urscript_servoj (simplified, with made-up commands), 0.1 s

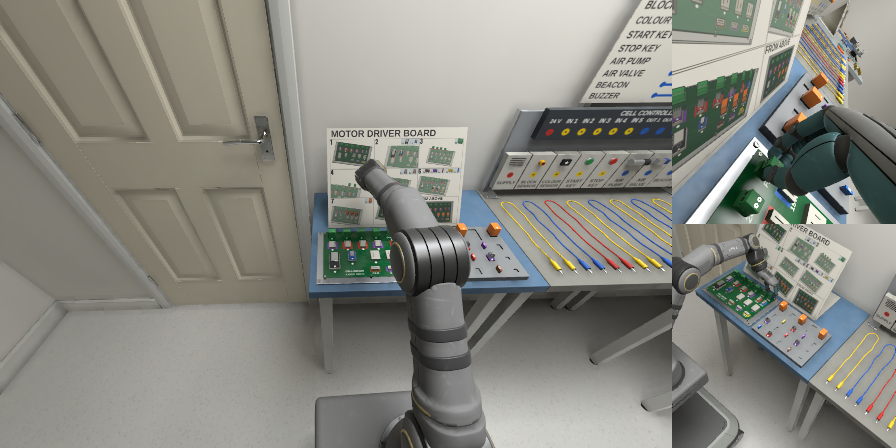R joints -4 36 0 70 -38 81 103, 557 -73 46, -1 -2 -100, -1 -100 2, 6, tips 13 29 104, 20 48 105, 5 48 105. Torso joints 371. Base. Camera 23 154 550, 74 -5 -67, -6 -100 0
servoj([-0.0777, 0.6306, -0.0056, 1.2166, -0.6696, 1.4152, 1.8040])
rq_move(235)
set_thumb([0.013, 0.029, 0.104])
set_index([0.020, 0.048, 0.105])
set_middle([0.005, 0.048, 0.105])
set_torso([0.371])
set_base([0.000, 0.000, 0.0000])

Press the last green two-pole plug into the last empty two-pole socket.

servoj([-0.0774, 0.6341, -0.0069, 1.2273, -0.6699, 1.4040, 1.8115])
rq_move(255)
set_thumb([0.016, 0.055, 0.092])
set_index([0.017, 0.034, 0.099])
set_middle([0.004, 0.035, 0.098])
set_base([0.000, 0.000, -0.0001])
